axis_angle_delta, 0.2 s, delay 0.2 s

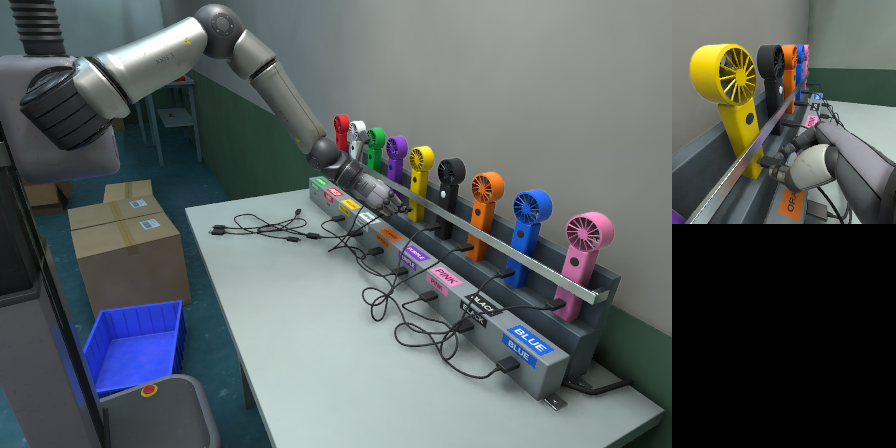R 624 -311 925, 76 -5 -65, -10 -99 -4, 0, tips 11 30 104, 13 49 106, 5 38 53, -8 36 47. Base. Camera 107 -940 1269, 45 78 -43, 87 -49 1

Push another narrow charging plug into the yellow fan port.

position: 0.9 0.2 -0.1; rotation: -0.02 -0.57 0.82 0.4; gripper: 0.0; thumb: 0.9 3.3 -1.9; index: 0.8 -3.6 -2.3; middle: 0.0 0.0 0.0; ring: 0.0 0.0 0.0
base: 0.0 0.0 0.0
